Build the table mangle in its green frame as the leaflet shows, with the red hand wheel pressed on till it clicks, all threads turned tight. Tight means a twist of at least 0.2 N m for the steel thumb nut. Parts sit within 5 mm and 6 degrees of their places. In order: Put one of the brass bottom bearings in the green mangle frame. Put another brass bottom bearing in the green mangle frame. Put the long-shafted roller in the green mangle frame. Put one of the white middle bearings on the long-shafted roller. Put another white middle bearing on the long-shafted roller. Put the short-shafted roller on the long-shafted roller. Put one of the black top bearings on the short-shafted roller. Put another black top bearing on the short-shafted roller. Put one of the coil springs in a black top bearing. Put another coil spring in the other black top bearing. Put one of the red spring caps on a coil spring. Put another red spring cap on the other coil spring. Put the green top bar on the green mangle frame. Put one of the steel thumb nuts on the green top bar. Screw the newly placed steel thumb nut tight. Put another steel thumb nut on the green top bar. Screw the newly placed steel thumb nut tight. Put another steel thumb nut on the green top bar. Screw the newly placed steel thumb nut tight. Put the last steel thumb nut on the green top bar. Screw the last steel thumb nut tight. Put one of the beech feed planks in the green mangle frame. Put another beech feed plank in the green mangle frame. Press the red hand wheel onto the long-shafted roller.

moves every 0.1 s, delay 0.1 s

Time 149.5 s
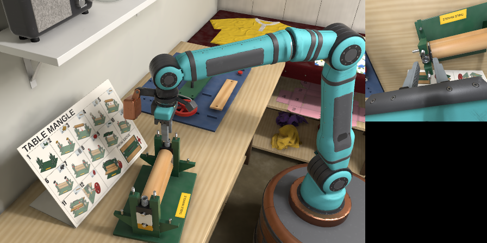C538 R491685475500600500478500402031

R513483524500505500500
R520491538500508500500
R526496550500511500500
R530500557500512500500
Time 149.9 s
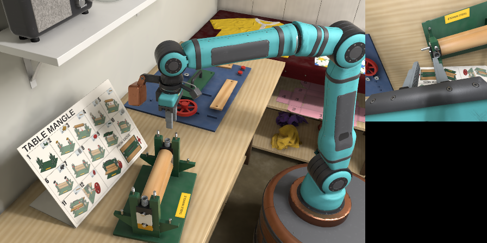C538 R495680484500600499472499404031

R531503559501514500500
R531505560501515500500
R531505560501516500503
R531506561500517500500
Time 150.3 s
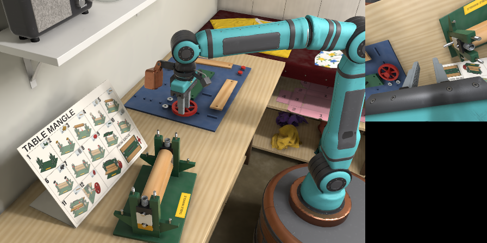C538 R506681505500600499455500410031

R532507561501518500500
R531507561501518500500
R531508560501518500504
R531509560501519500500
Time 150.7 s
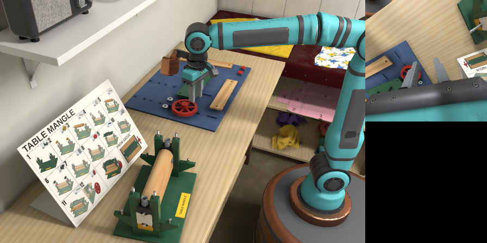C538 R516684527500600499437499422039

R531509560501520500500
R531509560501520500500
R531509560501520500503
R531510560501520500500
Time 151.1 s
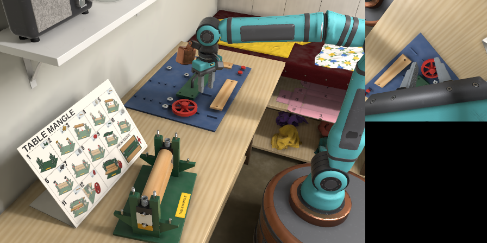C538 R527688548500600499420499440041

R531511560501521500500
R530511560501521499500
R530511559501521499504
R530511559501520500500
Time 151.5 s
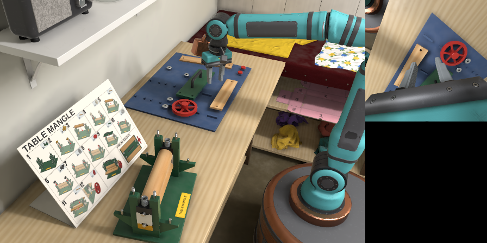C538 R538692569500600499407499462046

R530511559501520500500
R531512560501520500500
R530513560501519499500
R530514560501519499500
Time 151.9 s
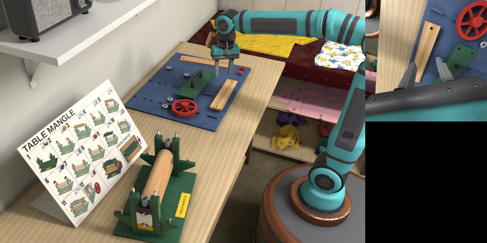C538 R548696591499600499401499486045

R530514559501518499500
R530514559501518500500
R530514559501517500500
R530515559501517500500
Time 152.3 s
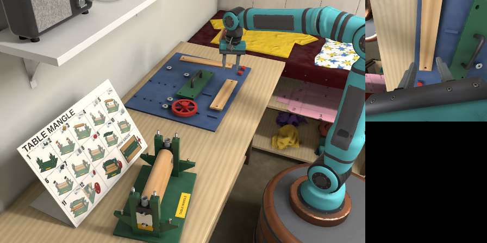C538 R559701612499600500400499509045

R530516558501516499500
R530518558501515499500
R528519556500514499500
R526520553500512500500
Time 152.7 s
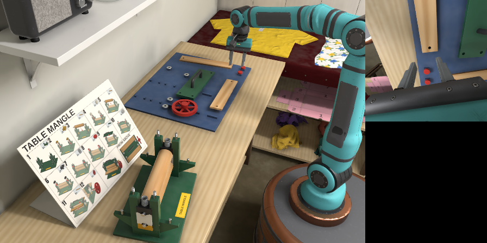C538 R569708632500600500404500528045

R522520544501510500500
R516519531501507500500
R509514517501504499500
hold
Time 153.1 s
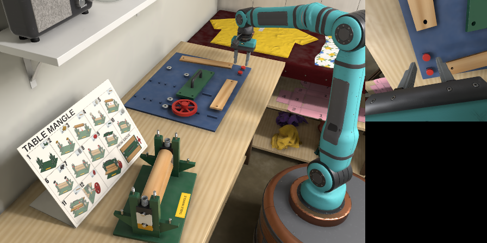C538 R576715647499600499408500539045

hold
hold
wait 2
R500499498
R500499497
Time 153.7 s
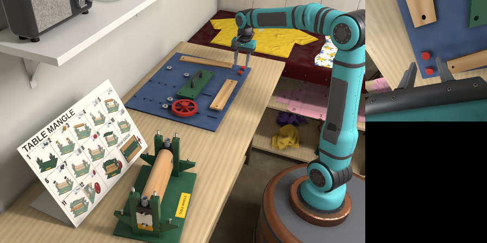C538 R577716648500600500408500540045

hold
hold
hold
R501507499
R501515500
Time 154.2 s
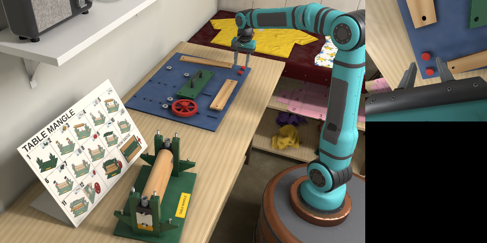C538 R577716648500600500408500540045

R501522500500501501500
R501523500
R501520499
R501516498
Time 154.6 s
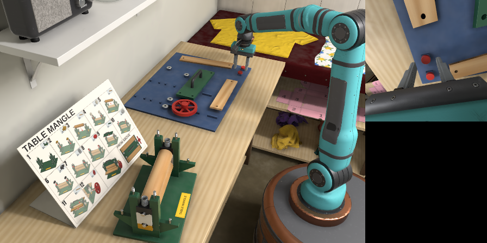C538 R577723648499600500409500541045

R500508499
R500502499
hold
R501499499500500500466
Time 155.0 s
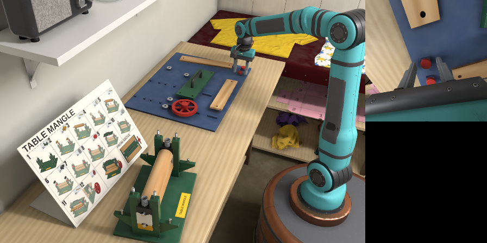C538 R577728648499600500409499541045

hold
hold
hold
hold
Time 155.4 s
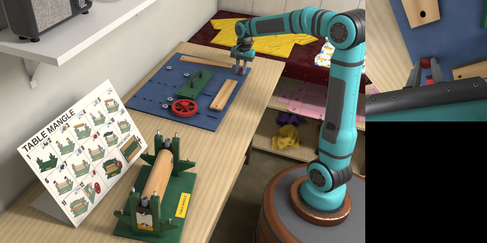C538 R577728648499600500409500541022

hold
R500489499
R500480498
R498473492501499500500
R495474485501497500500
